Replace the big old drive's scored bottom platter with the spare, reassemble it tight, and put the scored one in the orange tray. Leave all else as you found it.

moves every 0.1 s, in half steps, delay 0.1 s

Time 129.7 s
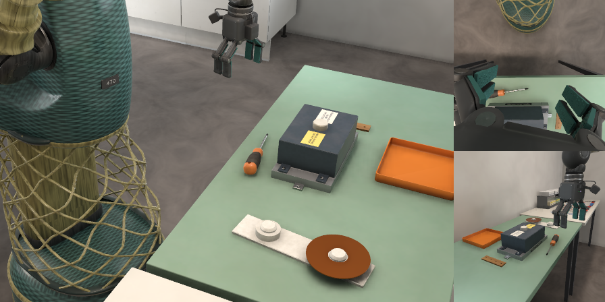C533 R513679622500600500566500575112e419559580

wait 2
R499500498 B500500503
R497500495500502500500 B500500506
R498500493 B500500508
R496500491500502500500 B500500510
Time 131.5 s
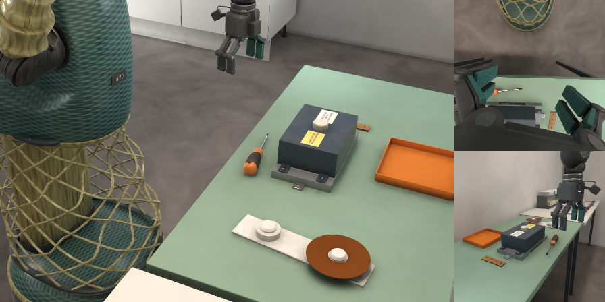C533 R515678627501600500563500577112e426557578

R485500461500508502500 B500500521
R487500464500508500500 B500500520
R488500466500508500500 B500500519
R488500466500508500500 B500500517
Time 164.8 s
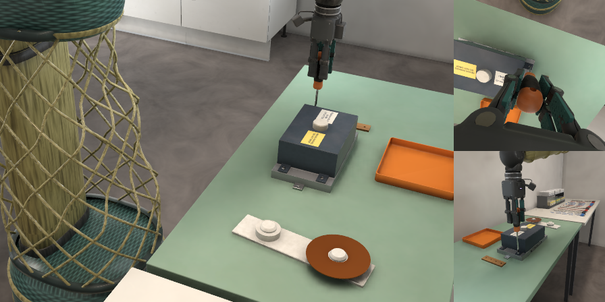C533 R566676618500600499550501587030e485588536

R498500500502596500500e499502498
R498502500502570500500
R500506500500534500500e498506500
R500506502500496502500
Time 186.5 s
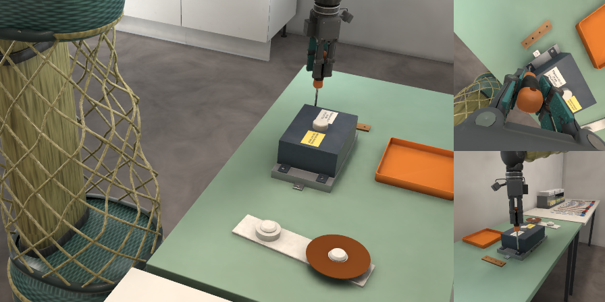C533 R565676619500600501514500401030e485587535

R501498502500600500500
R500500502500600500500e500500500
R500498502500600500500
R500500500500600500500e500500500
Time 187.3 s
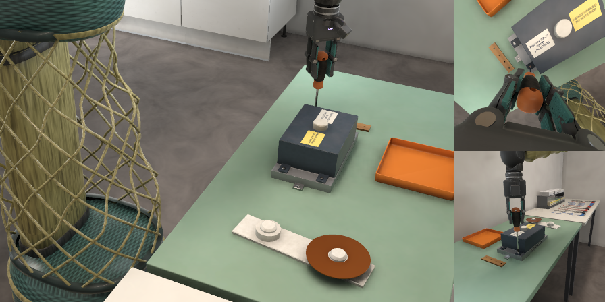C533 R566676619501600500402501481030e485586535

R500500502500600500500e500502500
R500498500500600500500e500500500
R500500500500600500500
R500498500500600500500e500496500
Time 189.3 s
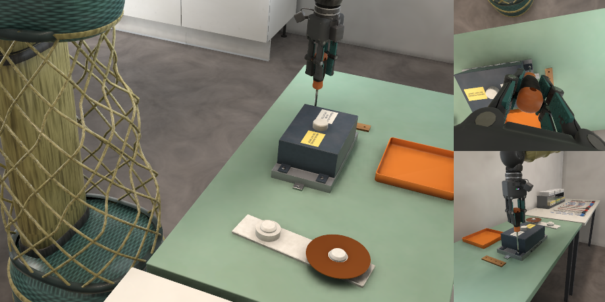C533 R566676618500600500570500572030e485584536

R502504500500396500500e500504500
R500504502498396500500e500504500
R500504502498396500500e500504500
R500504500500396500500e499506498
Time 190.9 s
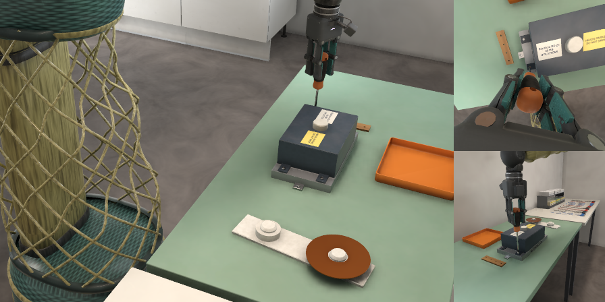C533 R566676619500600500427500432030e485586535

R500504500500398500500e500508498
R498504500500398500500e499510496
R500504500500398500500
R500504500500398500500e500502500
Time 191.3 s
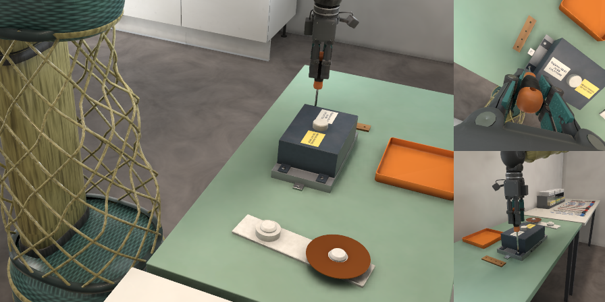C533 R566676619500600501495501400030e485587535

R500504500500402500500e500504500
R500504500500436500500
hold
hold
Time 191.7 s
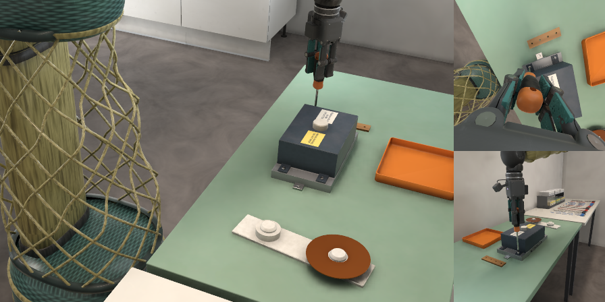C533 R566676618500600501550501413030e485586535

R500504502
R500502502
R500490502500502500500
R500476500500508500500e499494498
R504474499500534498500e499494498
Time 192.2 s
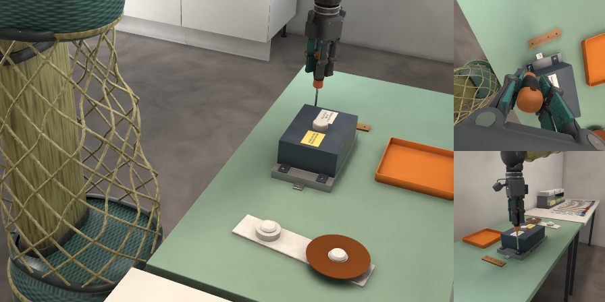C533 R566675619500600501549500413030e485586535

R506486500499562496500e500492500
R507496498499582496500e500496500
R509498496501594494500
R510498494504598493500e499498498
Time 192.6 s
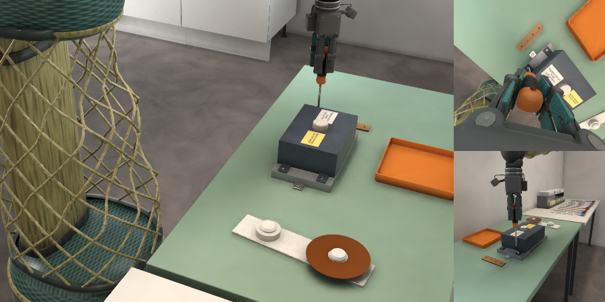C533 R567672618503600500501500400030e484584535

R511496497504600493500e500500500
R511498497504600493500e500502500
R511500497506600493500e500500500
R512498495506600493500e500498500
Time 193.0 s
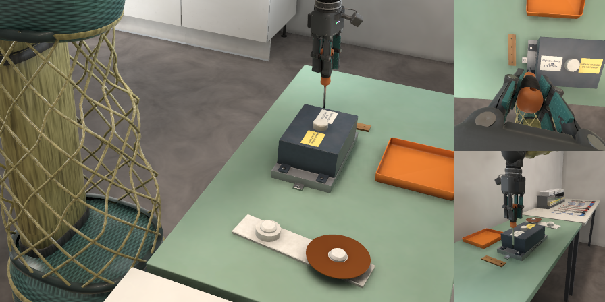C533 R569672617508600498432504427030e484584534

R512498495506602493500e500504500
R512500495508602494500e500506500
R514500495510602494500e500504500
R514500495510604494500e505508505
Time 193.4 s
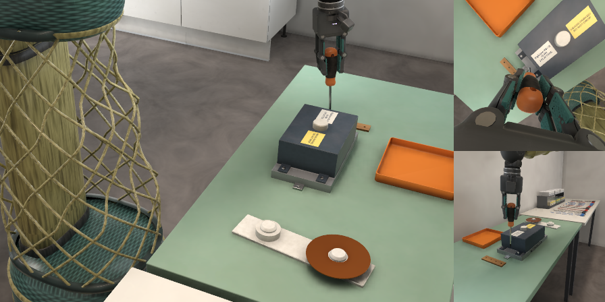C533 R572672616511599497401511494030e484584534

R512500495510604494500e505510505
R512500495510602494500e505512505
R516498494510604494500e505510505
R517498492511606497500e506508508
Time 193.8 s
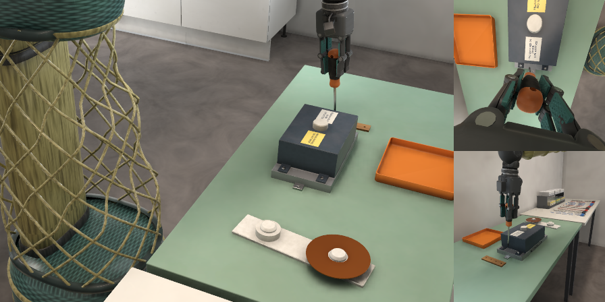C533 R575672614512599495427512567030e485587535

R517500492511606497500e503506505
R517498492511608497500e503510505
R516498494511608497500e506512508
R516500494511608499500e508514510
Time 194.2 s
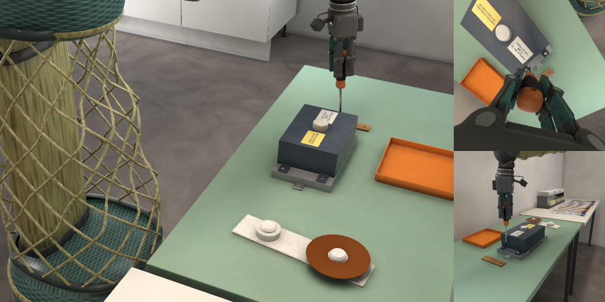C533 R579672612510599494499506600030e486589537

R516500494510610501500e509514513
R518494492510612501500e509504513
R516498494508610500500e509510513
R516496494508610500500e508514510
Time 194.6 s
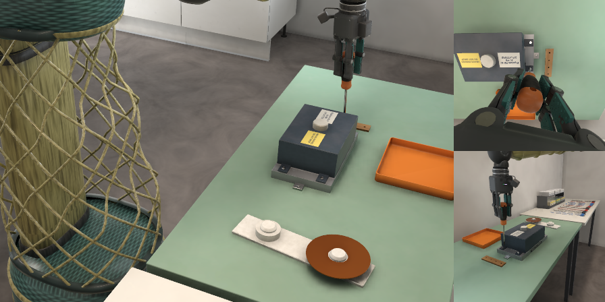C533 R583672611505600495573499568030e488591539

R516496494508612502500e506512510
R514498493508608502500e504512507
R514498495506598501500e503506505
R509498496506576501500e503502503
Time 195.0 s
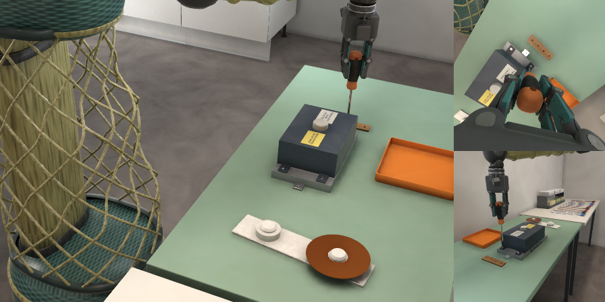C533 R586671609501600498600499492030e489594541

R507496498503554503500e503500505
R504496499501528502500
R500500502500508500500
R498502501
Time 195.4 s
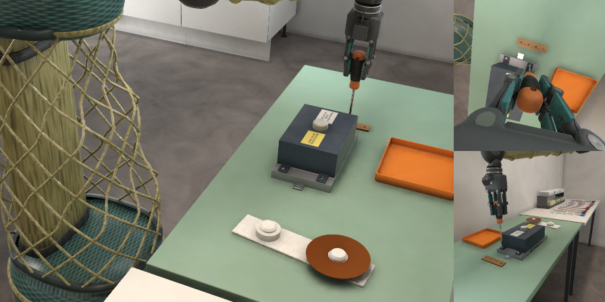C533 R587671609499600500592501460030e489594542

hold
hold
R500498500500502500500
R500504502
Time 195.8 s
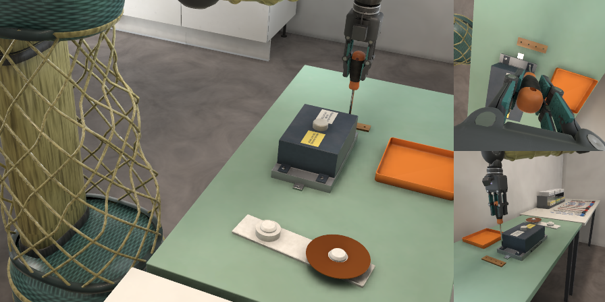C533 R587671609500600500591501460030e489594542

R502518500
R502522500498500500500
R500512500
R500502502
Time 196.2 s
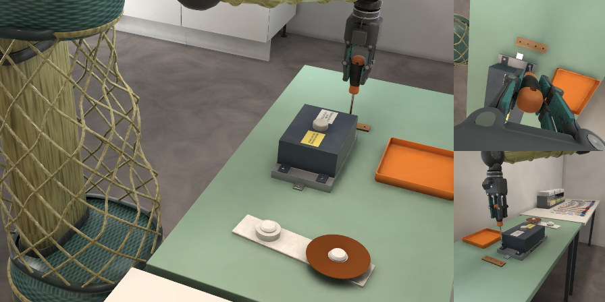C533 R588675609500600500591500459030e490595542

hold
hold
R498502500
R498506500
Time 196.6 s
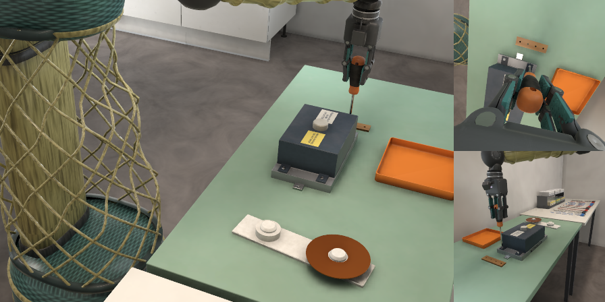C533 R588675609500600500591500459030e490595543

R498508500502498499500e497514495
R500510500
R500510500500500500500
R500508502
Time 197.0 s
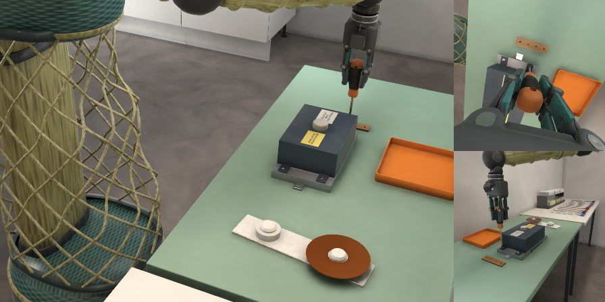C533 R587677609500600501592500460030e489597542

R500508502
R500498502
R500498500
hold
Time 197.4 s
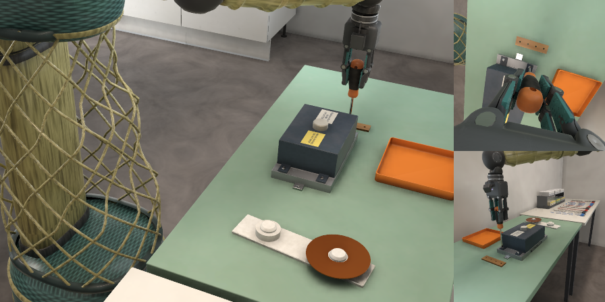C533 R587677609500600500591500459030e489597542

hold
hold
hold
R500502500500508500500
